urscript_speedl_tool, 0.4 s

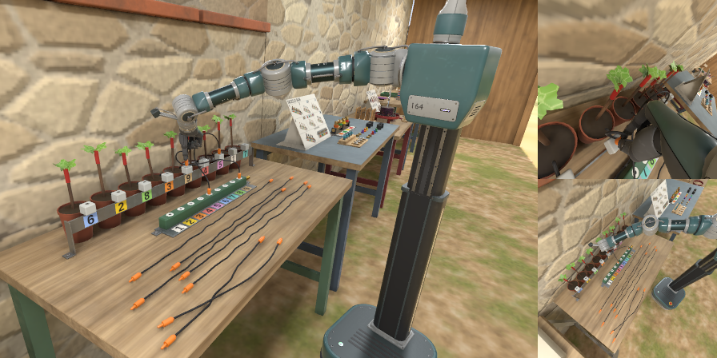R -288 387 1169, -6 100 0, -1 0 100, 0, tips 15 36 125, 17 52 126, 6 43 69, -10 40 61, -21 39 56. Base. Camera 558, 2 37 93, 100 -6 0

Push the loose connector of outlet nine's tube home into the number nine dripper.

speedl(in_tool([-0.005, -0.002, 0.022, 0.00, 0.00, 0.00]), a=5)
rq_move(255)
set_thumb([0.000, 0.000, 0.000])
set_index([0.000, 0.000, 0.000])
set_middle([0.000, 0.003, -0.004])
set_ring([0.000, 0.002, -0.003])
set_little([0.000, 0.000, 0.000])
set_base([0.000, 0.000, 0.000])
